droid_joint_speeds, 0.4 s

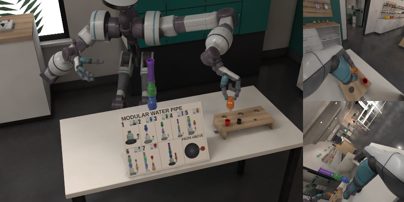R joints 67 45 -19 133 56 -50 105, 674 -65 1070, 14 98 -11, 98 -16 -14, 119, tips 21 -14 152, 30 130 154, 6 130 155. L joints 11 104 19 103 53 -71 132, 748 692 969, 55 1 -84, 1 -100 -1, 10, tips 21 -36 153, 24 -77 155, 9 -55 79. Torso joints 289. Base. Camera 2367 525 1979, -83 -14 -54, -14 99 -4

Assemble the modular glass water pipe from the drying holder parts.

[0.00, 0.00, 0.00, 0.00, 0.00, 0.00, 0.00, 0.00, 0.000, 0.000, 0.000, 0.000, 0.000, 0.000, 0.000, 0.000, 0.000, -0.08, 0.16, 0.10, 0.34, 0.02, -0.02, 0.18, 1.00, 0.000, 0.000, 0.000, 0.000, 0.000, 0.000, 0.000, 0.000, 0.000, 0.000, 0.000, 0.000, 0.000]
